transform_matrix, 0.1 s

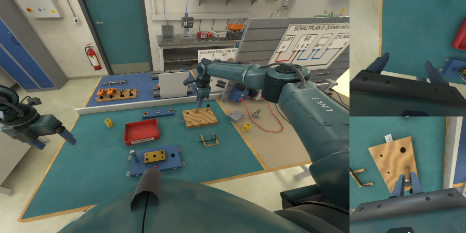R 613 -245 90, 0 0 -100, 100 0 0, 19. L 410 369 151, 0 0 -100, 0 -100 0, 95. Base. Head -10 45. Camera 109 -14 520, 70 -12 -71, -17 -99 0
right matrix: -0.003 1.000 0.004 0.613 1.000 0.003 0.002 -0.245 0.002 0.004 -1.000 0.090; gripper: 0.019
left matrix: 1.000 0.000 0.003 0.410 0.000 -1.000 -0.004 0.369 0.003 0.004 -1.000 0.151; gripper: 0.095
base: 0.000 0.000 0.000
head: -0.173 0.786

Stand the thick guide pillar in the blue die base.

right matrix: -0.003 1.000 0.007 0.613 1.000 0.003 0.001 -0.244 0.001 0.007 -1.000 0.105; gripper: 0.000
left matrix: 1.000 0.000 0.001 0.410 0.000 -1.000 -0.006 0.369 0.001 0.006 -1.000 0.151
